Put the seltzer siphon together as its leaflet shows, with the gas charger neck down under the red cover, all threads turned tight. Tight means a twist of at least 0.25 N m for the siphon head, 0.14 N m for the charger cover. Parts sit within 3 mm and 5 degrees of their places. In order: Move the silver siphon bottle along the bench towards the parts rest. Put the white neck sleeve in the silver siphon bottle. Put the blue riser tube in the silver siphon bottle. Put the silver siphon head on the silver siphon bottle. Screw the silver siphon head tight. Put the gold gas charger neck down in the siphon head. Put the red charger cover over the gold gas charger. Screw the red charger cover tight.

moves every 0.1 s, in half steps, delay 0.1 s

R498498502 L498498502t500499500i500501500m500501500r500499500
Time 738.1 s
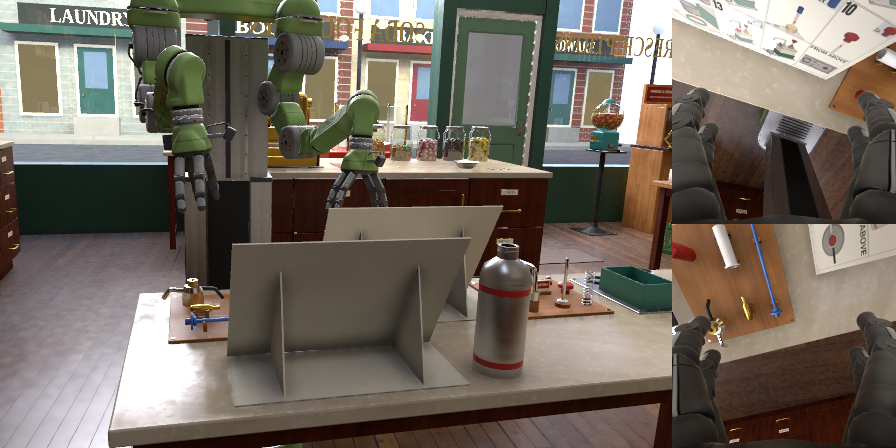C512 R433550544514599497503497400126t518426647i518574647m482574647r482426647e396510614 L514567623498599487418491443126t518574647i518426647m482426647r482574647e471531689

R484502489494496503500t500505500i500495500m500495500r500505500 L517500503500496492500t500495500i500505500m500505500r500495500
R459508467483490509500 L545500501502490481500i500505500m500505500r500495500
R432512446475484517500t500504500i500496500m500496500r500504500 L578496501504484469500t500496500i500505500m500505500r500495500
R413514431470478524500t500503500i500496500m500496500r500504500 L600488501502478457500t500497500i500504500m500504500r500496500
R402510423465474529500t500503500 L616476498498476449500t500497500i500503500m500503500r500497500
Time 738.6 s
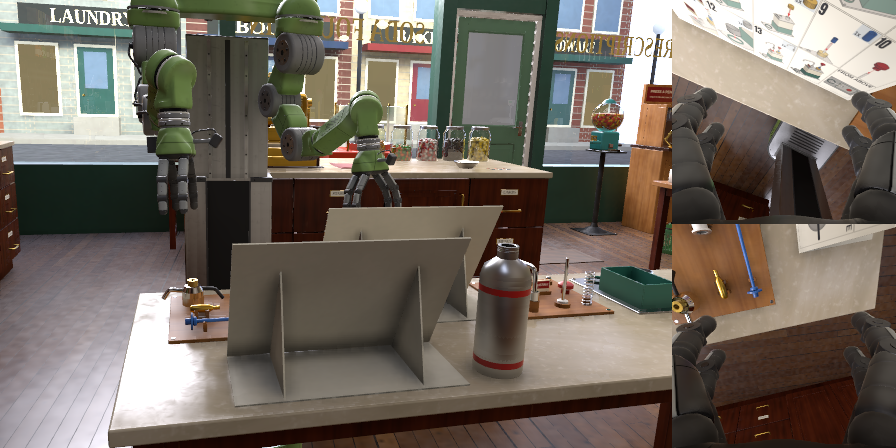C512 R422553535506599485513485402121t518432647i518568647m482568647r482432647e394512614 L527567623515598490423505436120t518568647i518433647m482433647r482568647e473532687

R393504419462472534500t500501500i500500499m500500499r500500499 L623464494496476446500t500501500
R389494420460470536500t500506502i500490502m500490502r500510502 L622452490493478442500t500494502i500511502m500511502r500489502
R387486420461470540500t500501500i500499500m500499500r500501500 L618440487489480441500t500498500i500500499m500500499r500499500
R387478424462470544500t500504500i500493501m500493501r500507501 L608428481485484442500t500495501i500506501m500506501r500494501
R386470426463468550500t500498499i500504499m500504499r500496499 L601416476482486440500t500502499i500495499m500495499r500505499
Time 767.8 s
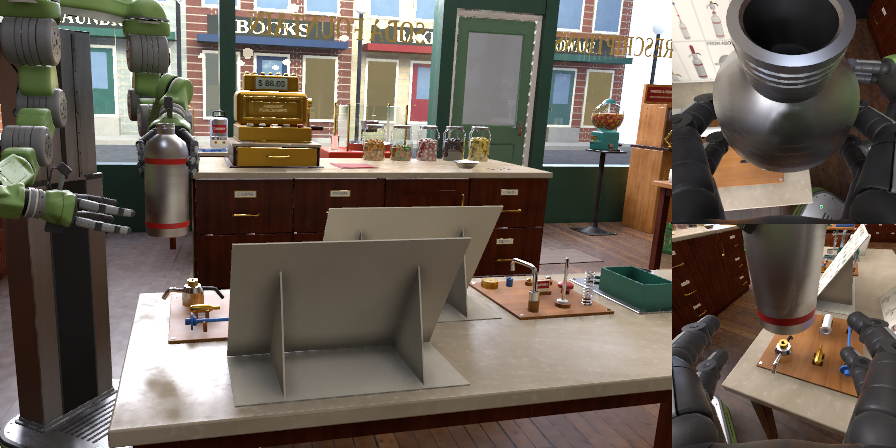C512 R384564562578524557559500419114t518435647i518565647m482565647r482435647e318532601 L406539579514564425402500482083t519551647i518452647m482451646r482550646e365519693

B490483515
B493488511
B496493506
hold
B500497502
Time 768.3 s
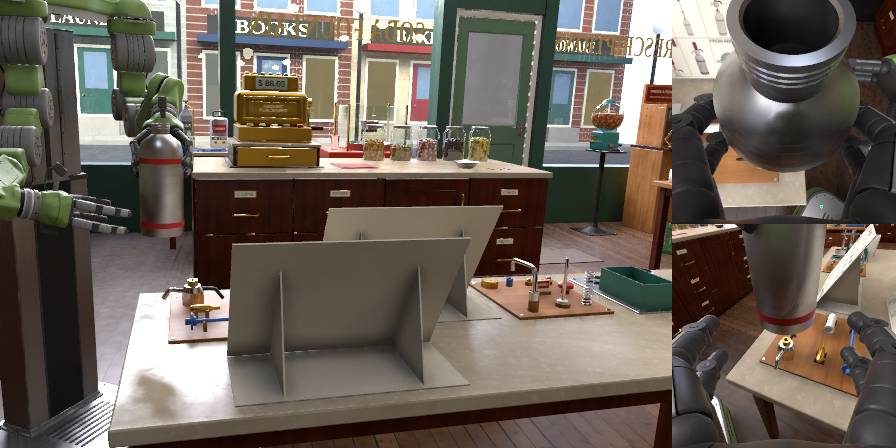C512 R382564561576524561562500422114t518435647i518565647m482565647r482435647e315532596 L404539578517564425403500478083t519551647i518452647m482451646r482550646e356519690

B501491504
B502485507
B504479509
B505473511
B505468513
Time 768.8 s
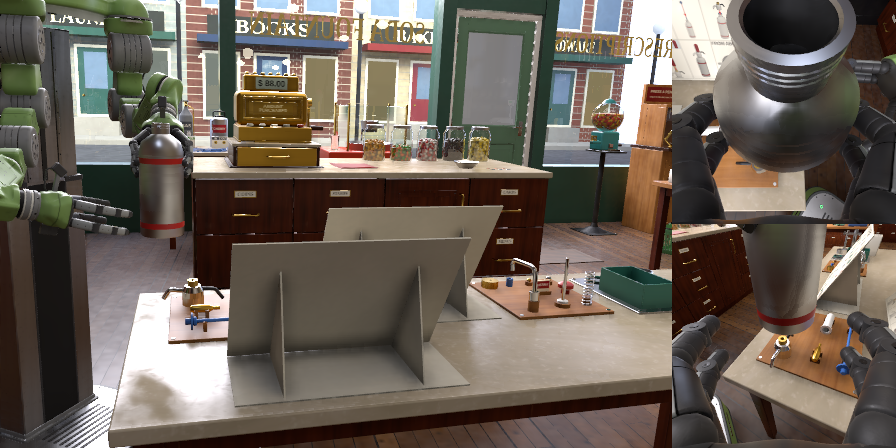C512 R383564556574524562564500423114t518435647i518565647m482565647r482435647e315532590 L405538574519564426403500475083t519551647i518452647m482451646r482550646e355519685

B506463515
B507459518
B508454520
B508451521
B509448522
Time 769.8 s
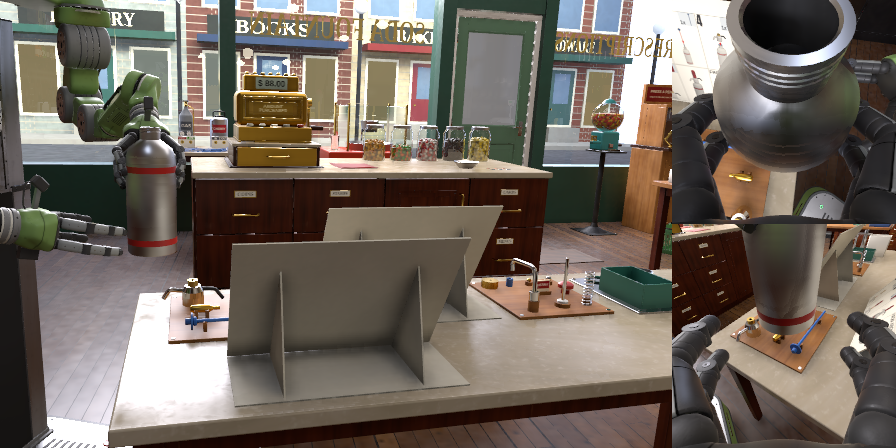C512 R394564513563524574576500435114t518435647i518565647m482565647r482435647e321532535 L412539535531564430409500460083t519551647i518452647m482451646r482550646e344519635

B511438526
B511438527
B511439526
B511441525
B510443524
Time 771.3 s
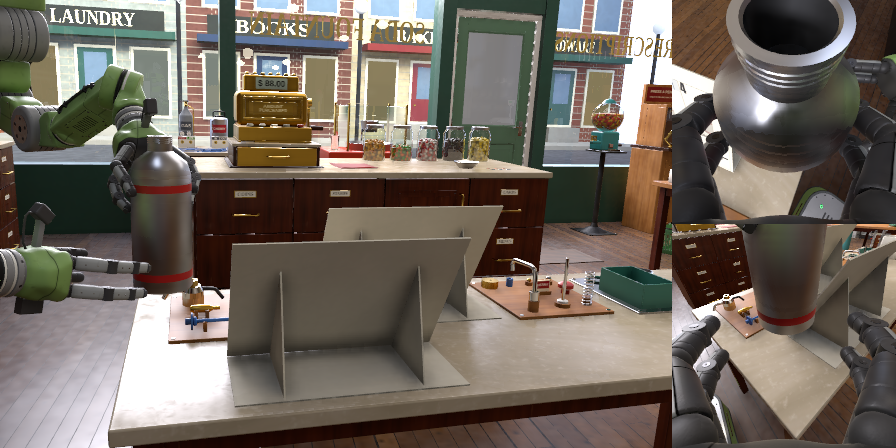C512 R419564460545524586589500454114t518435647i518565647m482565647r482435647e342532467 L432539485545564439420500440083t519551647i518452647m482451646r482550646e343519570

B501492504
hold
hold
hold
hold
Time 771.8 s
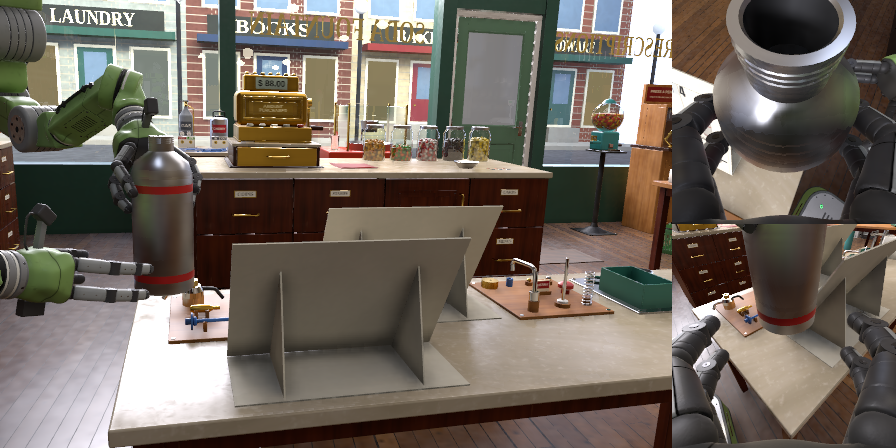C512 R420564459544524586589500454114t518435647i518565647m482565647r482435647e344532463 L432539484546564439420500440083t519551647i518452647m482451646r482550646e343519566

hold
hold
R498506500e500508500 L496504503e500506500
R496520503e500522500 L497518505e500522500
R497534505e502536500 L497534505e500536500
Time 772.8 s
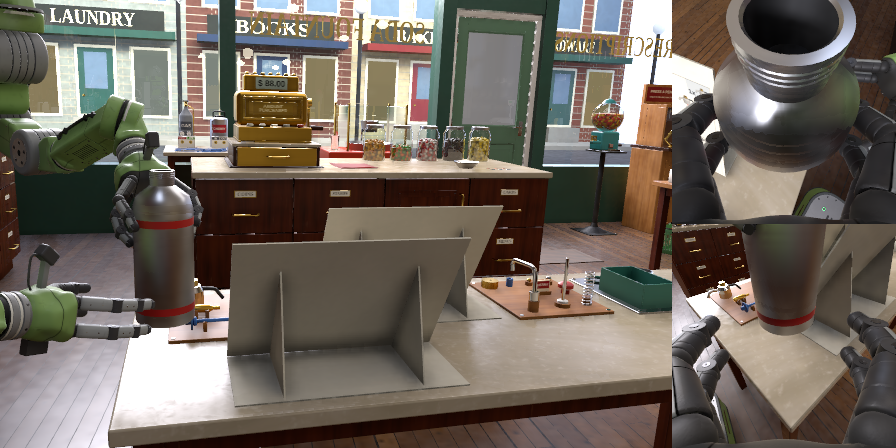C512 R420578459544524586589500454114t518435647i518565647m482565647r482435647e344544463 L433553484546564439420500440083t519551647i518452647m482451646r482550647e343531566

Re500520500
hold
hold
hold
hold
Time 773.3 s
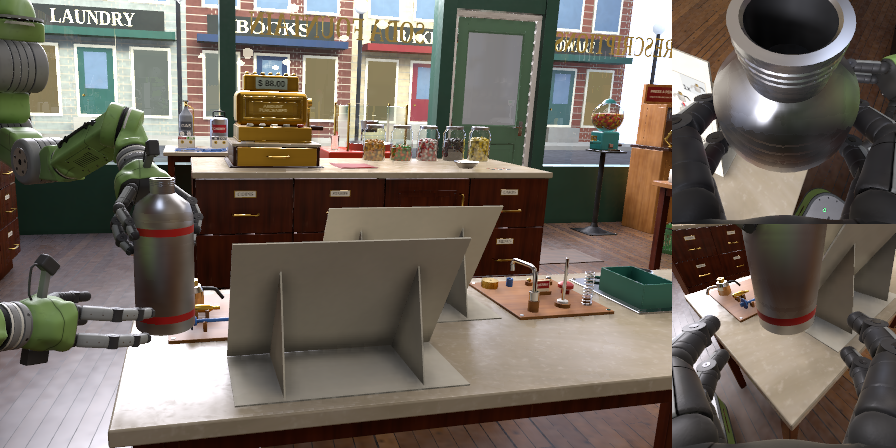C512 R420580459544524586589500454114t518435647i518565647m482565647r482435647e344548463 L432555484546564439420500440083t519551647i518452647m482451646r482550646e343536566

L498516502i501541492m501543491r501457493
Re500498500 L499540504e498528502
Re502496500 L499556506i501541492m501543491r501458493e496536503
L499560506i501541492m501543491r501458493
L499562506i501541492m501543491r501458493
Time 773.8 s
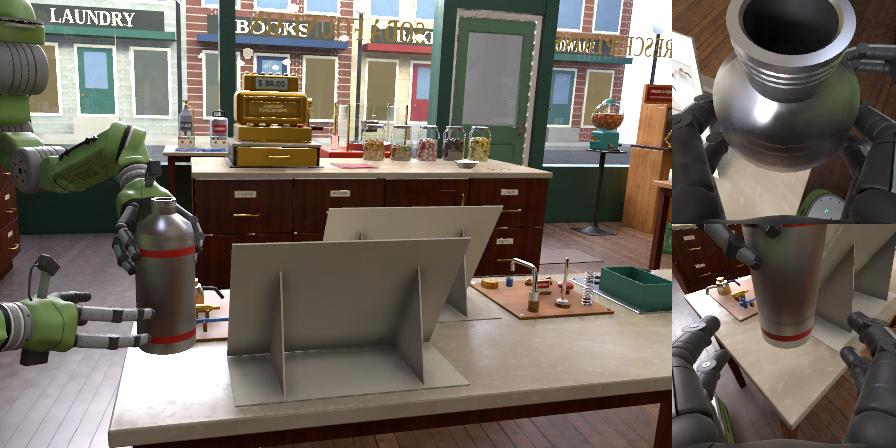C512 R420581459544524586589500454114t518435647i518565647m482565647r482435647e344548463 L433565484546564439420500440083t519551647i518452647m482451646r482550647e343541567

L499562506i501541492m501543491r501458493
L499556504i501541492m501543491r501458493
L496550503i501541492m501543491r501458493
L496538503i501541492m501543491r501458493
L496526503i501541492m501543491r501458493
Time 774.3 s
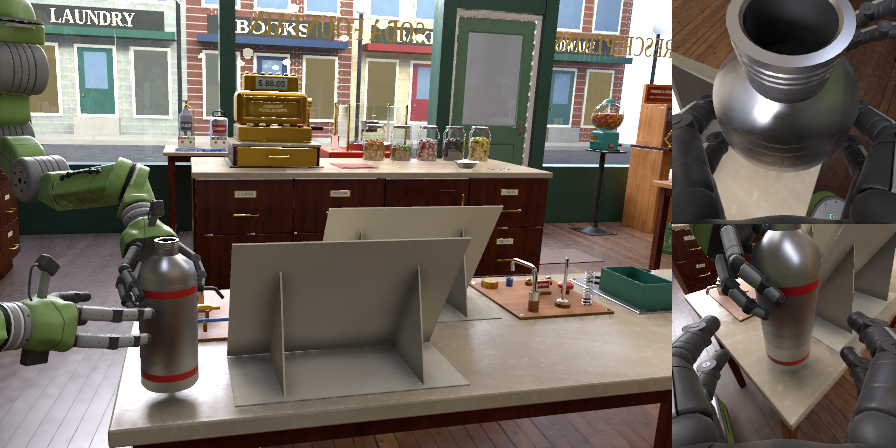C512 R420581459544524586589500454114t518435647i518565647m482565647r482435647e344548463 L433582485546565439420500440083t519551647i518452647m482451646r482550647e342546568

L496516503i501541492m501543491r501458493
L496514503i501541492m501543491r501458493
L496506503i501541492m501543491r501458493
Li501541492m501543491r501458493
L497500505i501541492m501543491r501458493
Li501541492m501543491r501458493
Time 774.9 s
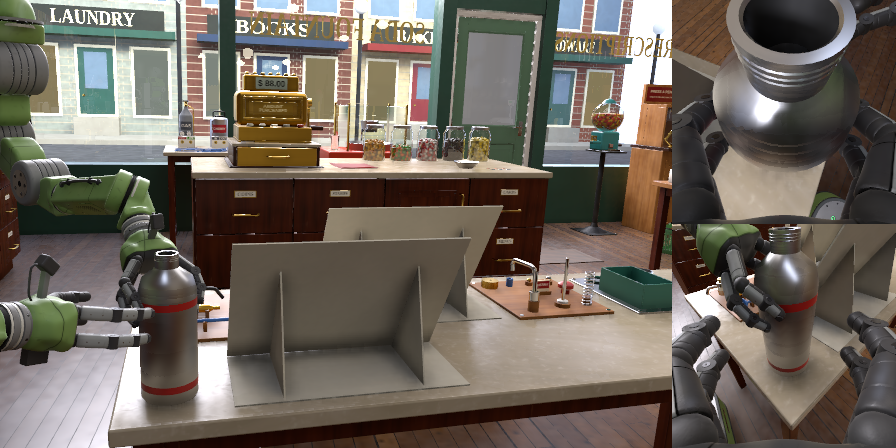C512 R420581459544524586589500454114t518435647i518565647m482565647r482435647e344548463 L433586485546564439420500440083t519551647i518452647m482451646r482550647e341548568

L498502502t499483500i501532495m501533495r501467496
Lt500494500i500511500m500511500r500489500
Lt500501500i500499500m500499500r500501500
Lt500501500i500499500m500499500r500501500
Lt500501500i500499500m500499500r500501500
Lt500501500i500498500m500498500r500501500
Lt500504500i500494500m500493500r500505500
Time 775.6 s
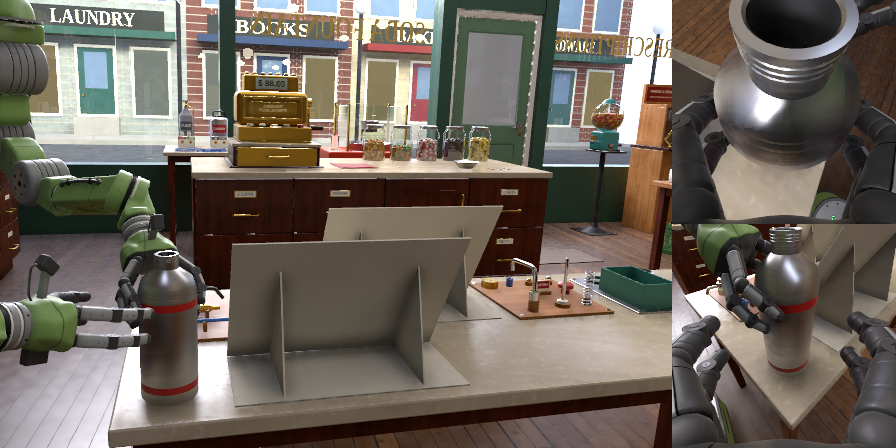C512 R420581459544524586589500454114t518435647i518565647m482565647r482435647e344548463 L433586485546564439420500440089t519554647i518449647m482449646r482553646e341548568

Lt500511500i500488500m500488500r500511500
L498498502t500512499r500509500
Lt500505500r500505500
Lt500499500r500501500
hold
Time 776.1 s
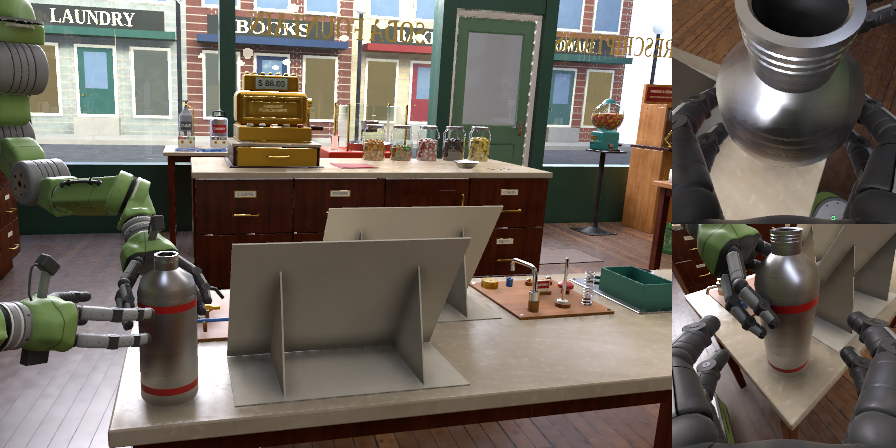C512 R420581459544524586589500454114t518435647i518565647m482565647r482435647e344548463 L433586485546564439420500440112t519566646i518438647m482438647r482563646e341548568

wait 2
L497496505
L487482517
L474464534
L468446555
L469432573
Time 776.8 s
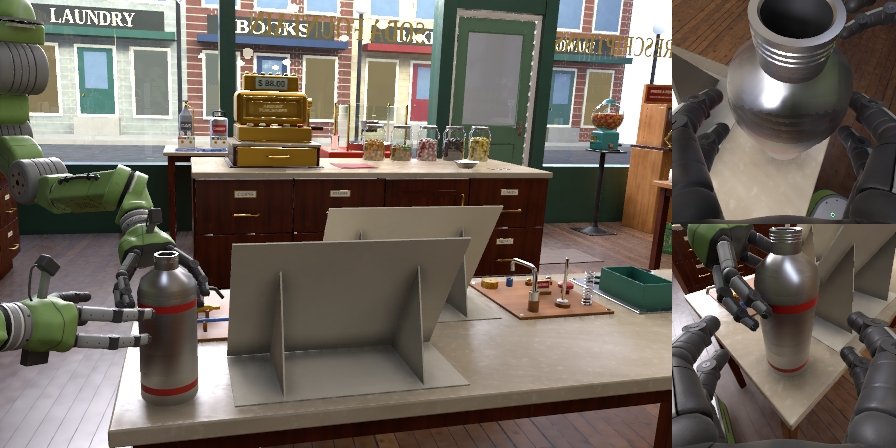C512 R420581459544524586589500454114t518435647i518565647m482565647r482435647e344548463 L430581490546564439420500440110t519563646i518437647m482437646r482563646e336547573

L490428587
L515432597
L534448603500498502500
L544466610503494504500
L546480613505476507500
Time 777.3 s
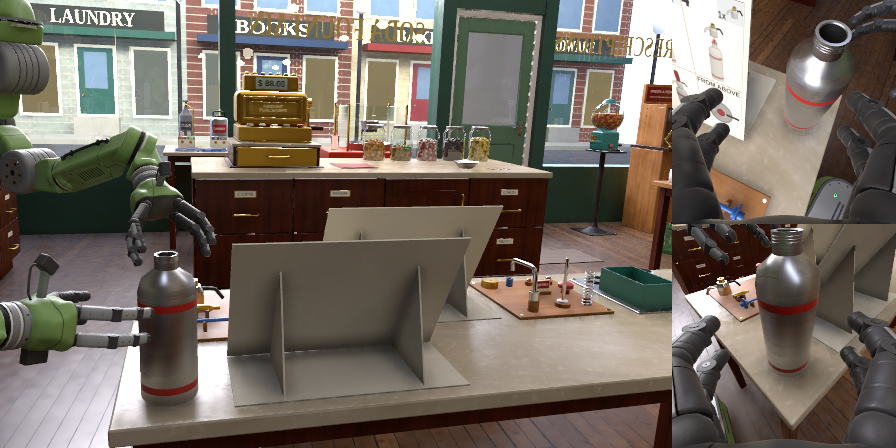C512 R420580459544524586589500454114t518435647i518565647m482565647r482435647e344548463 L431566512547564439421499439110t519563646i518437647m482437646r482563646e332543577

L544492614509456513500
L543502614509438515500
L544508614509424515500
L546512611508416509500
L545514607507416503500
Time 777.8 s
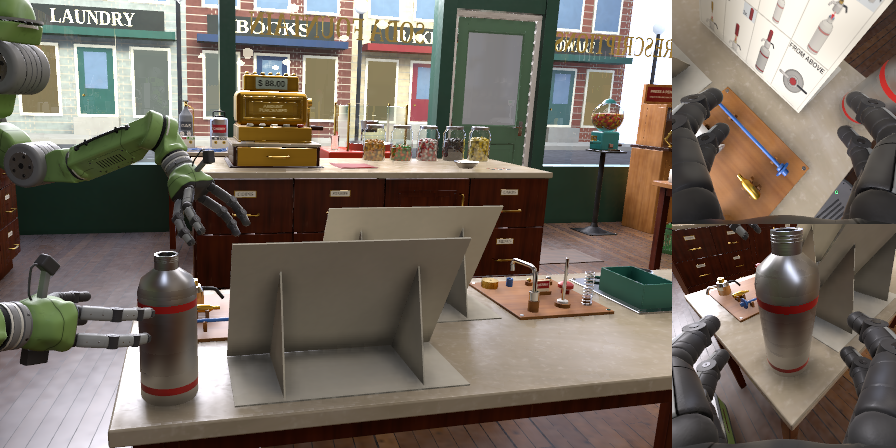C512 R420580459544524586589500454114t518435647i518565647m482565647r482435647e344548463 L444565543560573466454497411110t519563647i518437647m482437646r482563646e334539579

L545516605506420497500
L543518604505428493500
L536520591504446491500
L528522572503464493500
L515526546503480495500
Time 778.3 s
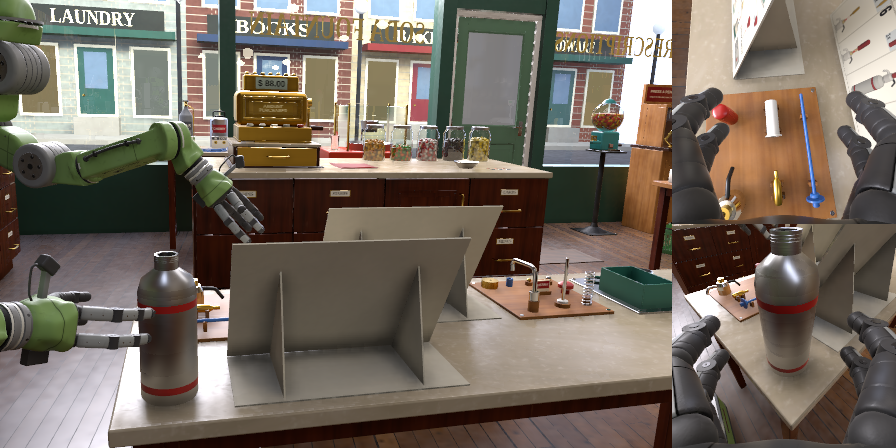C512 R420581459544524586589500454114t518435647i518565647m482565647r482435647e344548463 L457570573568572514520500402110t519563647i518437647m482437646r482563646e341540578

L507526523501490496500
L502516510
hold
hold
hold
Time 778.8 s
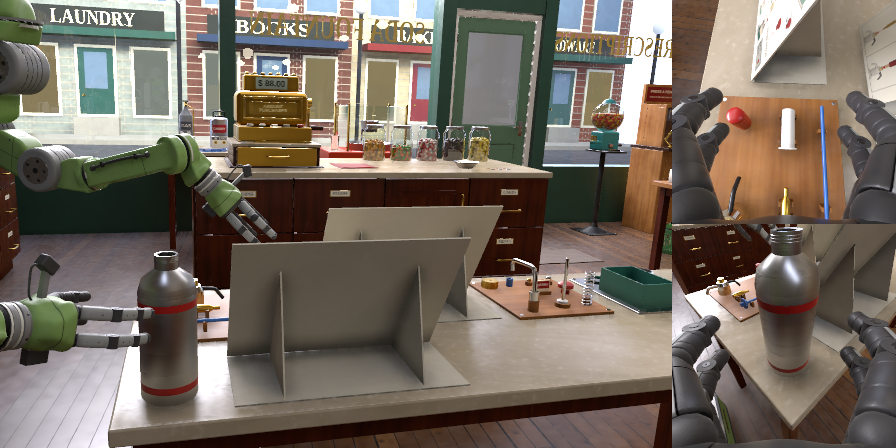C512 R420580459544524586589500454114t518435647i518565647m482565647r482435647e344548463 L459574577568571519527500404110t519563647i518437647m482437646r482563646e341542578

L498500500
hold
L498500500
L498500500
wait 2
R507512515 L493520495t500493500i500505500m500506500r500494500
R516526530 L488546490t500488500i500511500m500512500r500488500
R522534539 L483570487t500489500i500511500m500512500r500488500
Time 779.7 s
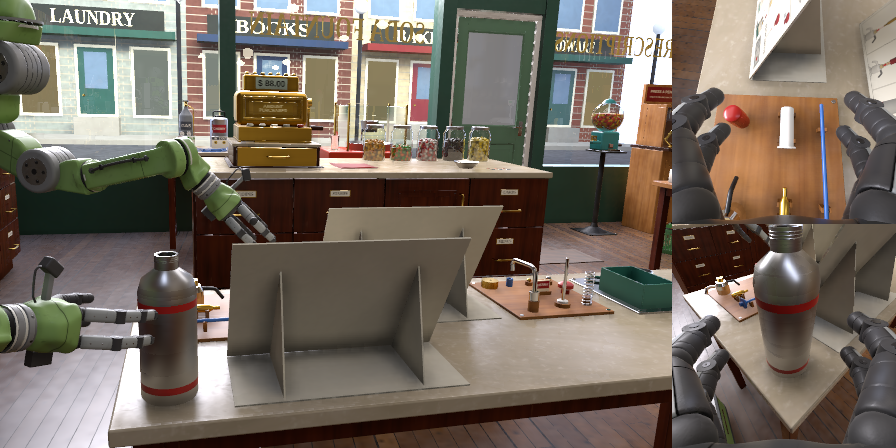C512 R421582461544524587589500455114t518435647i518565647m482565647r482435647e344549463 L458578576568571519527500404103t519559647i518440647m482440646r482560646e340542578

R524536542 L483582485500502500500t500493500i500511500m500512500r500488500
R525534546 L486582489t500496500i500511500m500512500r500488500
R526530548 L491570494t500496500i500511500m500512500r500488500
R524522550 L496552499t500494500i500512500m500512500r500488500
R524516550 L498536500t500492500i500512500m500511500r500489500
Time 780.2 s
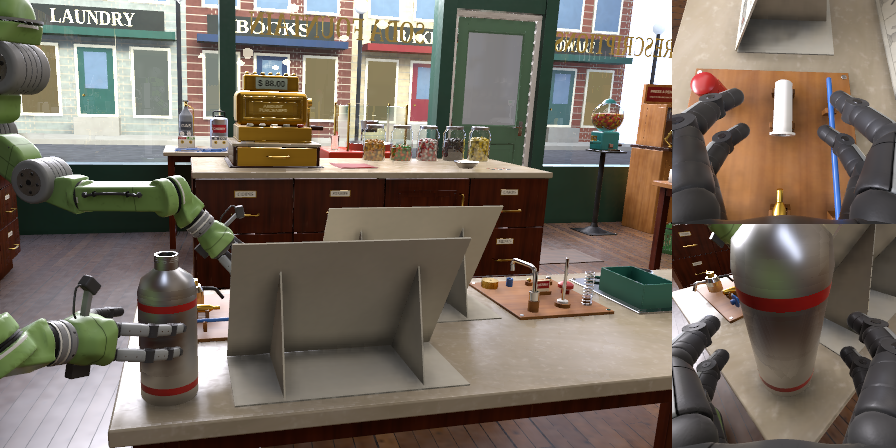C512 R428592473544524587589500455114t518435647i518565647m482565647r482435647e345553467 L456598573568571518526500403074t519548647i518458647m482460646r482541646e337548578

R519510543498502500500 L498518502t500491500i500505500m500505500r500495500
R514506532 Lt500491500i500505500m500504500r500496500
R506502519 Lt500499500
Lt500494499i500514498m500513498r500487498
R498498500 Lt500498500i500502500m500501500r500499500
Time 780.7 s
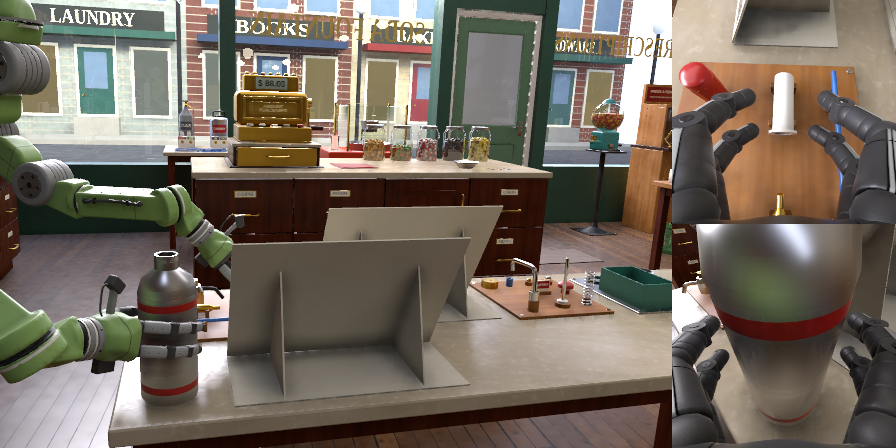C512 R433594482544525586589500454114t518435647i518565647m482565647r482435647e345555470 L456602573568571518526500403051t519537646i518470647m482471646r482530646e338549578

Lt500495500
Rt500504500i500498500m500498500r500502500 L498502500
Rt500509500i500493500m500493500r500507500 L502514502
Rt500512500i500489500m500489500r500511500 L507528505t500499500
Ri500489500m500489500r500511500 L507534505
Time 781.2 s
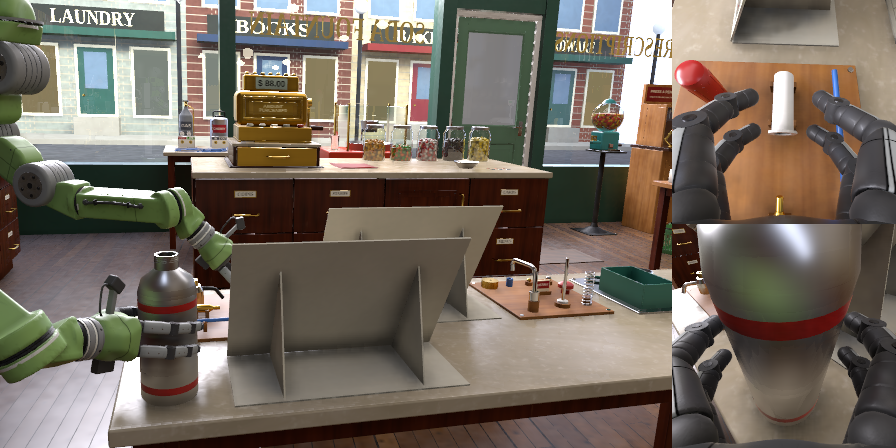C512 R433594481545525586589500454103t518441647i518560647m482560647r482440647e345555470 L456604574568571518526500403047t519532646i518469647m482469646r482531646e338550578

Rt500505500i500489500m500489500r500511500 L504532501
Rt500499500i500497500m500497500r500503500 L502530500
Rt500503501i500487500m500488500r500514500 L500524500
Rt500515501i500471498m500472498r500530498 L496512501
Rt500525499i500459494m500460494r500542494
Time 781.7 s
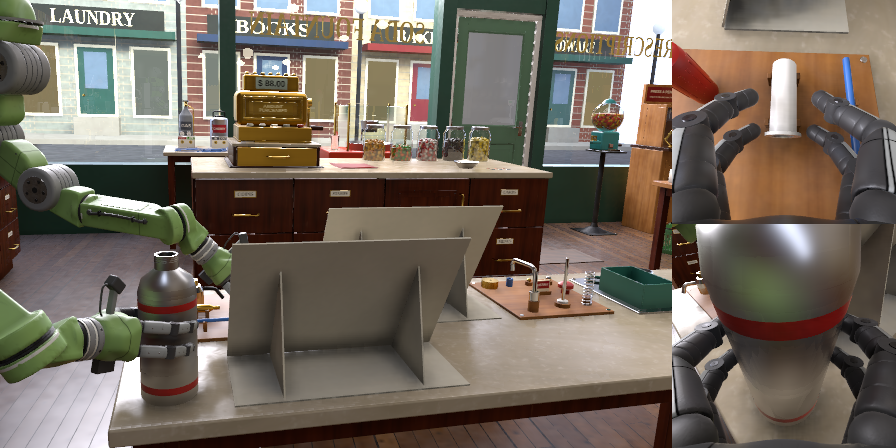C512 R433594481544525586589500454088t518447648i518551647m482550647r482448647e345555470 L458612574568571518526500403047t519532646i518469647m482469646r482531646e340552577

hold
hold
Ri500460494
hold
L500498502
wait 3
Lt500495500i500506500m500505500r500495500
Lt500489500i500512500m500511500r500489500
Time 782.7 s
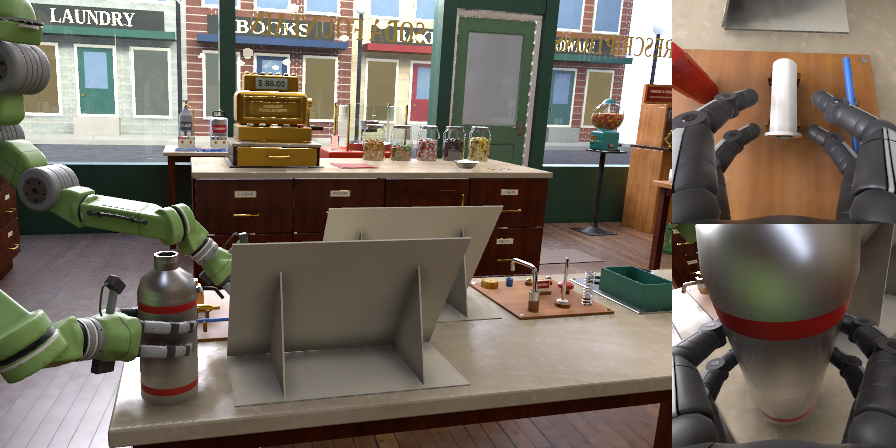C512 R433594481545525586589500454086t518448648i518550647m482549647r482449647e345555470 L458612574568571518526500403047t519532646i518469647m482469646r482531646e340552577

Lt500488500m500511500r500489500
Lt500494499i500510498m500509498r500491498
Lt500489495i500519492m500521492r500480492
Lt500483491i500527485m500532485r500469485
Lt500483493i500523489m500529487r500472488
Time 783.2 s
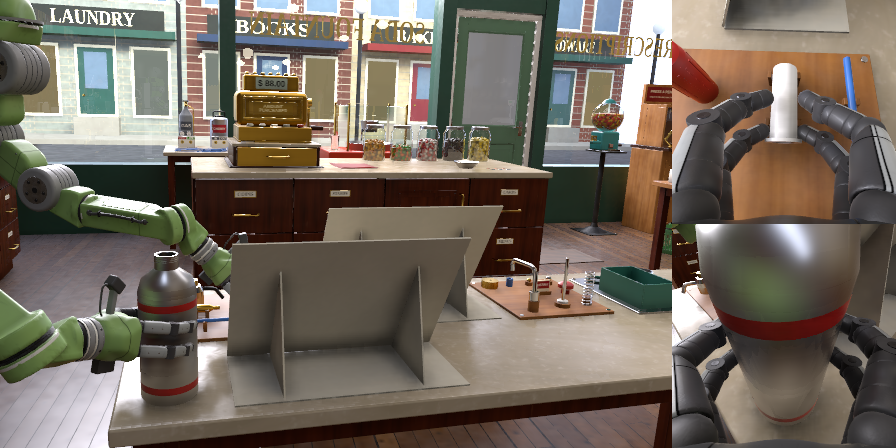C512 R433594481545525586589500454086t518448648i518551647m482549647r482449647e345555470 L458612574568571518526500403015t519518645i518486644m482479646r482520645e340552577

Lt500492498i500509497m500527489r500474489
L498498500500500500500t500500502i500499503m500519494r500482494
Lt500511505i500482508m500502501r500499501
hold
Lr500499501
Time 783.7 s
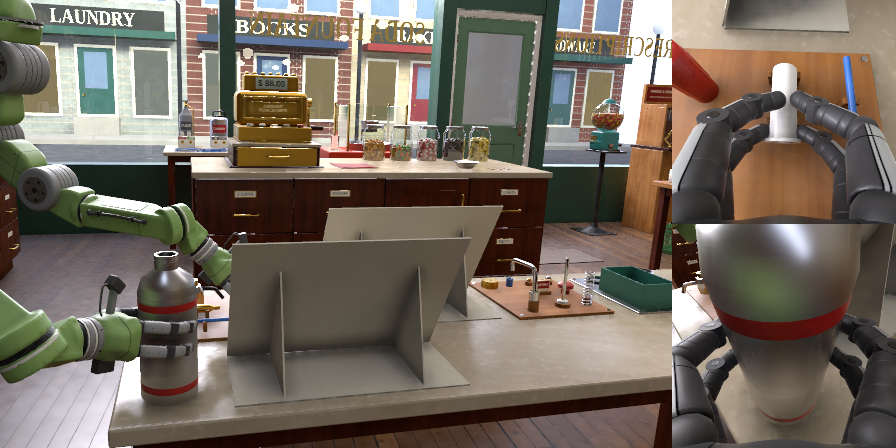C512 R433594481545525586589500454086t518448648i518551647m482549647r482449647e345555470 L457612574568571518526500403010t519515645i518489644m482479647r482520646e340552577

L502494502499500506500t500501501i500495501m500503500
L505488503495500517500i500499500
L509480504493500526500r500498500
L509476504492500530500m500504499
L509474504490500534500r500497499
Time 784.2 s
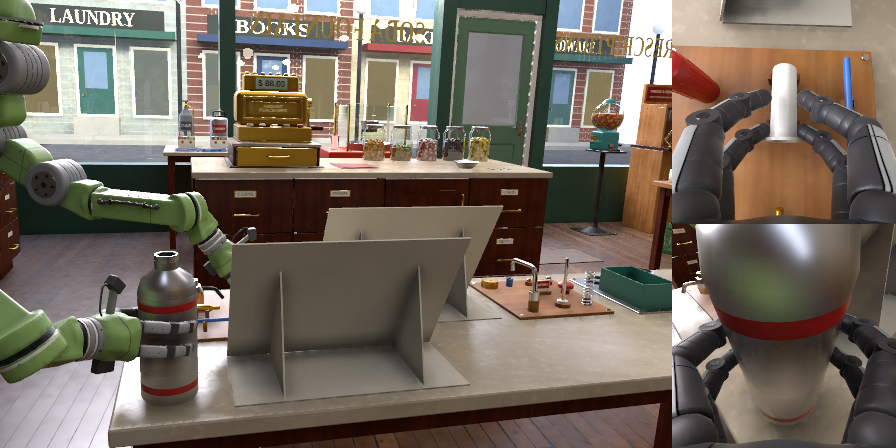C512 R433594481545525586589500454086t518448648i518550647m482549647r482449647e345555470 L459609574558580516526500403022t519519647i518481647m482480647r482521648e346549577

L511472504490500534500
L513470506491500536500r500496499
L513466506489500539500r500496499
L515458505490502534500
L517452503494504522500
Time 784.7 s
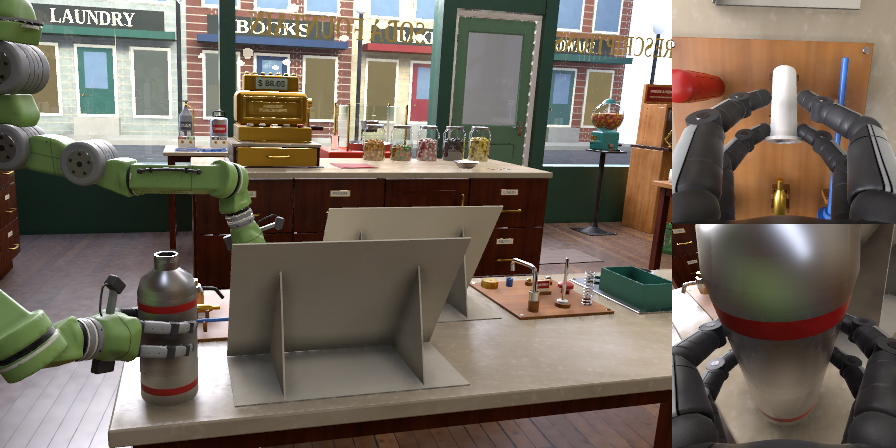C512 R433594481544525586589500454086t518448648i518550647m482549647r482449647e345555470 L462602575529595508526500403022t519519647i518481647m482480647r482520647e365537577

L508446486500516510500m500504498r500496498
L490444461505534503500r500495498
L479438435508560500500
L469434416514584497500
L464434411517602495500m500505499
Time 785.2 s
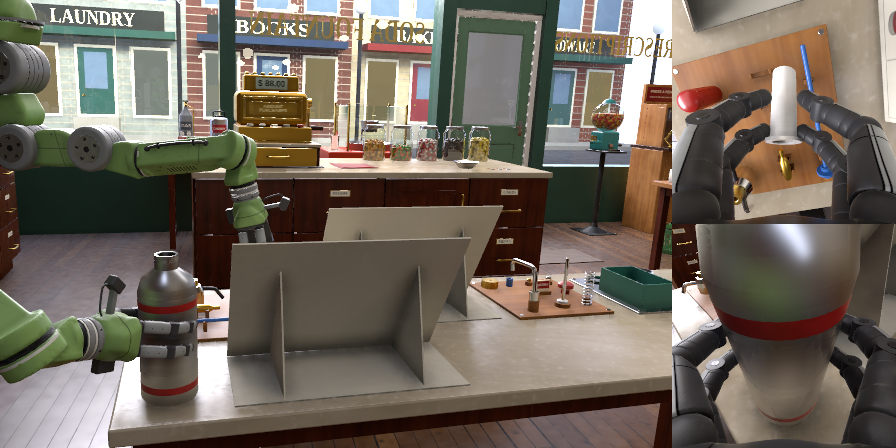C512 R433594481544525586589500454086t518448648i518550647m482549647r482449647e345555470 L460585562525597503483507402022t519519647i518481647m482480646r482520647e368529573

L464440417519608494500
L467446423521610494500
L469450426523610491500
L470452428524610487500r500495499
L470454430524608485500r500495498
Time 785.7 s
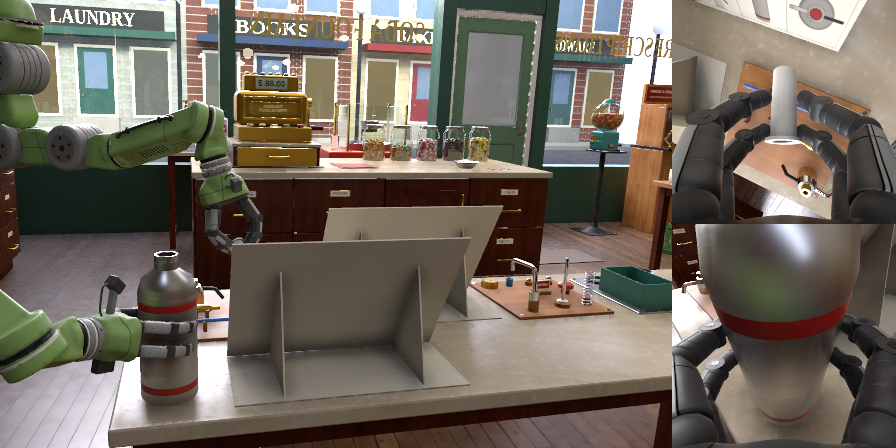C512 R433594481544525586589500454086t518448648i518550647m482549647r482449647e345555470 L452572543531595495414526456022t519519647i518481647m482480647r482520647e361528569

L471454432526606485500m500506498r500494498
L471454434529606482500
Re502498500 L471456434531606480500e492510481
L471454432530604478500
L470454430532604477500
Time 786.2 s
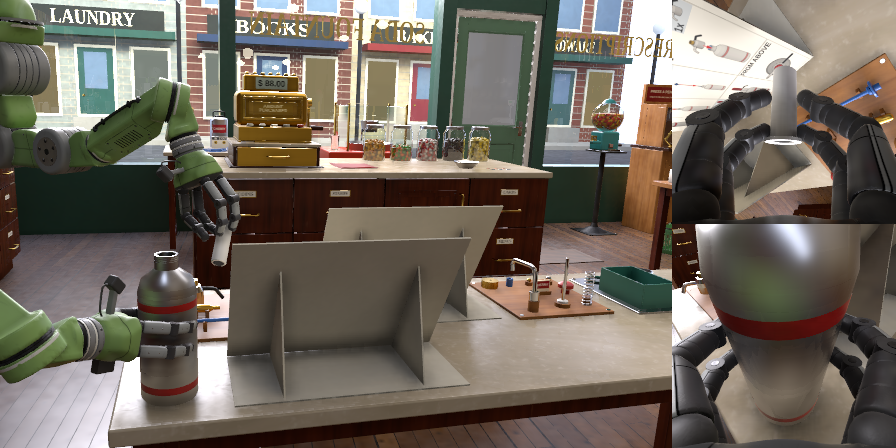C512 R433594481545525586589500454086t518448648i518550647m482549647r482449647e345555470 L445560524537592486426539555022t519519647i518481647m482480647r482520646e357530565

L470452428534602475500
L467448423535602471500
L464446417535600469500
L461446414535592471500
L462448412532580474500r500494499
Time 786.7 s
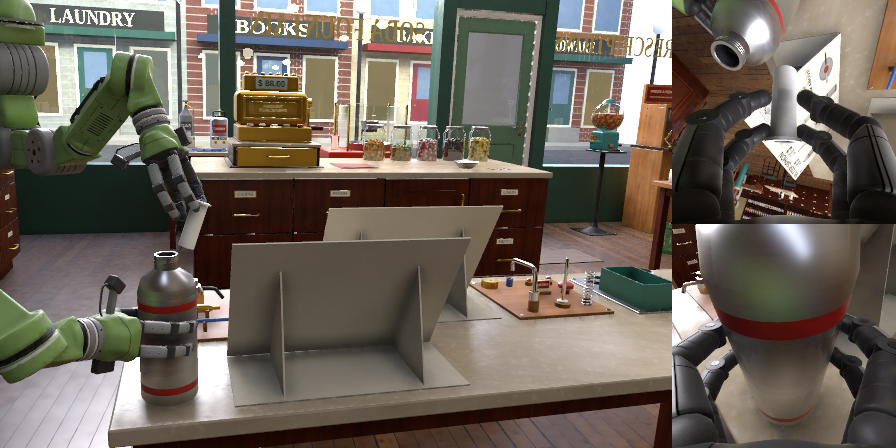C512 R433594481545525586589500454086t518448648i518550647m482549647r482449647e345555470 L435545499544587476521516596022t519519647i518481647m482480647r482520646e355529555

L467458423522560479500
L475476446514536487500m500507499
L484498469507518493500m500507498r500493498
L491518485
L495522497
